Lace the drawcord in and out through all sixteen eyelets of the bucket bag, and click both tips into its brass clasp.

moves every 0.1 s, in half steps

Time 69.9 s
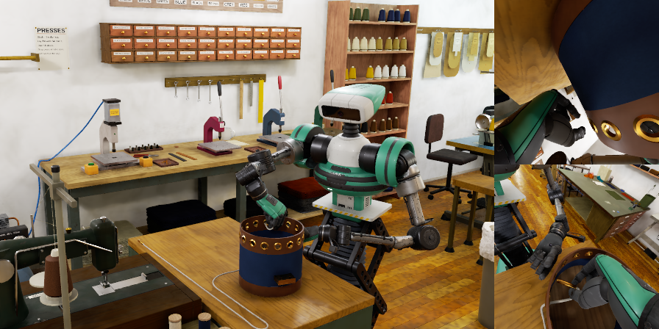C515 R527667679497595531593515466000t515536624i516555626m506545563r490543556l478542551e516629749 L536672695420440504558422477009t515470625i515436626m506456574r490460566l479461560e669689711

R508500526 L492496497497498500500
R510500533 L491496496
R511498531 L491494496
R512500527 L494494495e495496486
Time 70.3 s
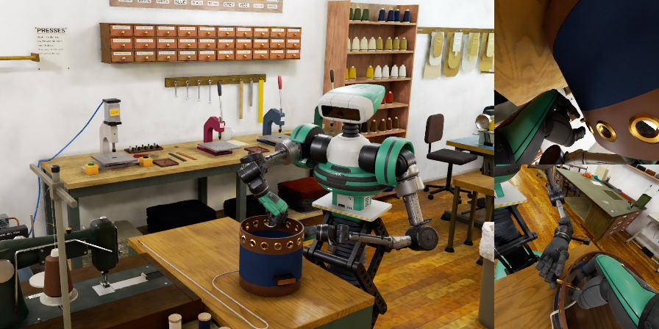C515 R529667685498595530592514464000t515536624i516555626m506545563r490543556l478542551e509633757 L534671694421439504558422478009t515470625i515436626m506456574r490460566l479461560e667689710

R507500518
R502500507
hold
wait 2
Rt503510497
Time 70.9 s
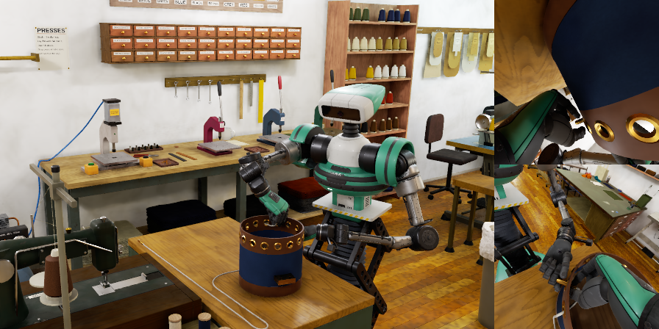C515 R529667687498595531592514464000t515536624i516555626m506545563r490543556l478542551e507634759 L533671694421439504558422478009t515470625i515436626m506456574r490460566l479461560e667689708

hold
hold
L500502500
L500504500
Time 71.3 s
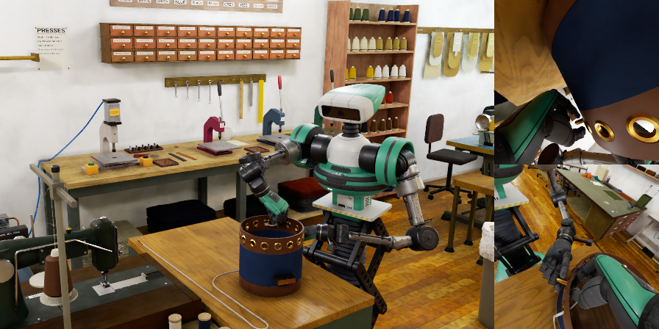C515 R529667687498595531592514464000t516536624i516555626m506545563r490543556l478542551e507634759 L533671694421439504558422478009t515470625i515436626m506456574r490460566l479461560e667689708

hold
hold
hold
L503500500t500494500i501507500
hold
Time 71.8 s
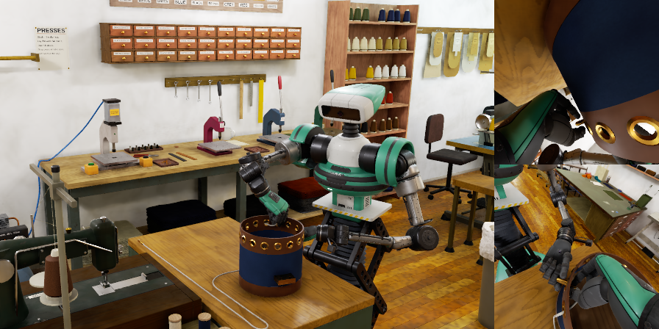C515 R529667687498595531592514464000t516536624i516555626m506545563r490543556l478542551e507634759 L534672694421439504558422478007t515469625i515437626m506456574r490460566l479461560e667689709

Lt500494500i501508500
Lt500494499i501508499
Rt501510497 Lt500498499
Lt501494498i501507497l500500499
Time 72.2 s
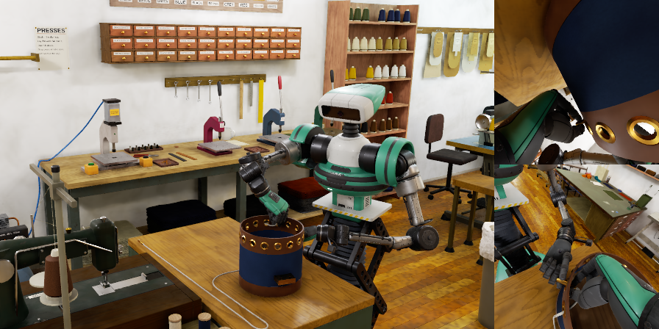C515 R529667687498595531592514464000t516536624i516555626m506545563r490543556l478542551e507634759 L534672694421439504558422478000t515465625i516444626m506456574r490460566l479461560e667689709

Lt501489496i502511495m500500497r500500497l500500497
Lt501485495i502512495l501500497
Lm500500497r500500497
Lt501487496m500500497r500500497l501499497
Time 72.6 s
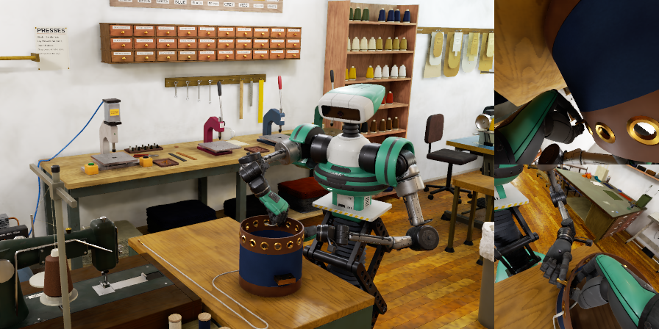C515 R529667687498595531592514464000t516536624i516555626m506545563r490543556l478542551e507634759 L534672694421439504558422478000t515463624i516445626m506456571r490460563l479461557e667689709

Lm500500497
Li502513495m500500497r500500497
Rt500508498i501492497 Lm500500497r500500497l500500498
Rt500503499i500497499
Rt500499500i500501500 Lm500500497r500499497l500500498
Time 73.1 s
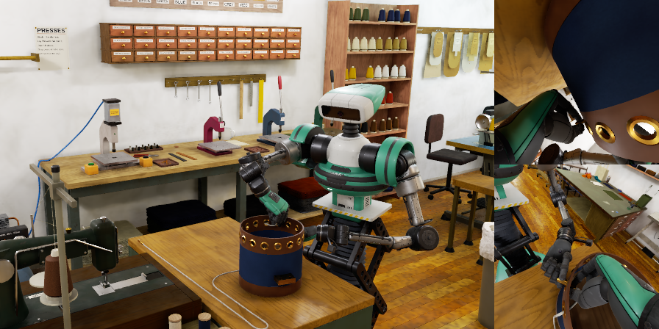C515 R529667687498595531592514464000t516536624i516556626m506545563r490543556l478542551e507634759 L534672694421439504558422478000t515463624i516445626m507456567r491460559l479460553e667689709

Rt500499500i500501500
Rt500498500i500502500 Lm500500497l500499498
Rt500498500i500502500
Rt501496500i500504500 Lm500499498r499499499
Rt501498500i500503500
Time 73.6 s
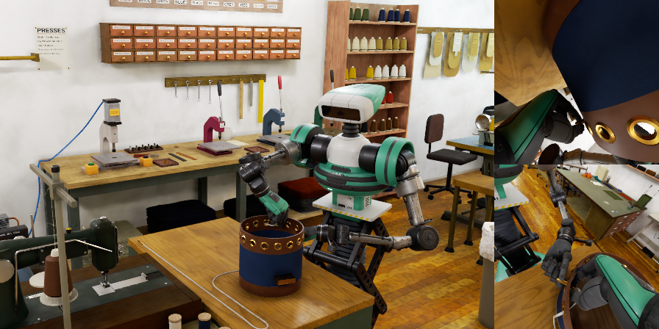C515 R529667687498595531592514464004t516533624i516558626m506545563r490543556l478542551e507634759 L534672694421439504558422478000t515463624i516445626m507456563r490459557l479459551e667689709

Rt500499500i499503500m500500502r500499502l500499501
Rt499501500m500497504r500498506l501497503 Lr500498499l500499500
Rm500497504
Rm500498504l501499505
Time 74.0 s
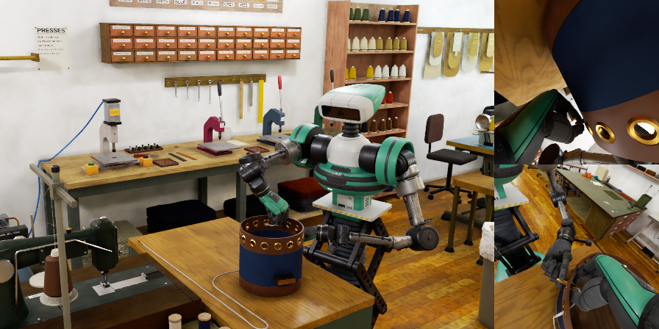C515 R529667687498595531592514464005t515532624i515562626m506543566r490541560l479539553e507634759 L534672694421439504558422478000t515463624i516445626m507455563r490457556l478458551e667689709

Rm500501507r500500503l500500503 L502498501
R500496497m500501506 L506498509
R498492493r500500502l500500502 L508500519
R499488492m500500502r500500502 L512500524
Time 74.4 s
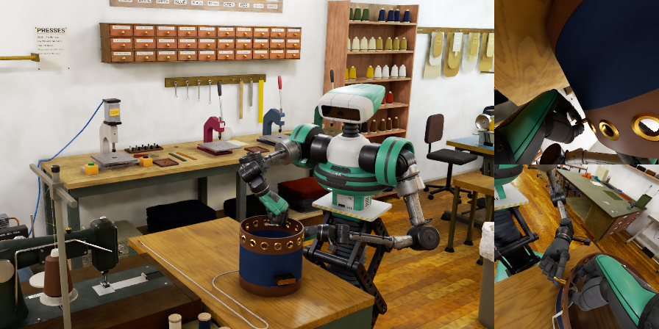C515 R529666686498595531592514464005t515532624i515562626m506543572r490541563l478539557e508634758 L535672696420439504558422478000t515463624i516445626m507455563r490457556l478458551e669689709

R499488492m500500502r500500502 L512498524
R499488492l501500502 L512496524
R499486492r500499501 L511494521
R499486492r500499501 L509496522
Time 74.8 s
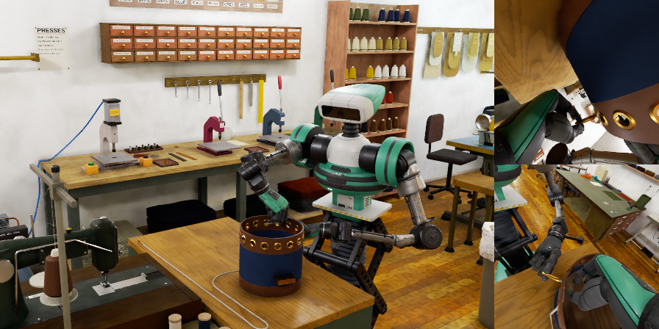C515 R529664684498595531592514464005t515532624i515562626m506543574r490541565l479539559e509632756 L537671701420439504558422478000t515463624i516445626m507455563r490457556l478458551e672688711

R499486494 L505498519
L503498512
hold
hold
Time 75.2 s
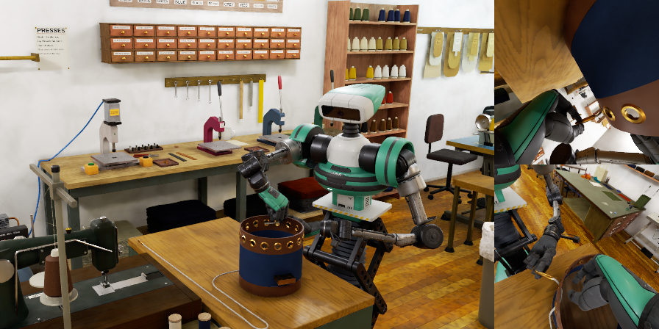C515 R529662683498595531592514464005t515532624i515562626m506543574r490540566l479539559e510631755 L538671703421439504558422478000t515463624i516445626m507455563r490457556l478458551e673688712

hold
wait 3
Rt500498500i500502500 L505494516
L509486534
L514478551
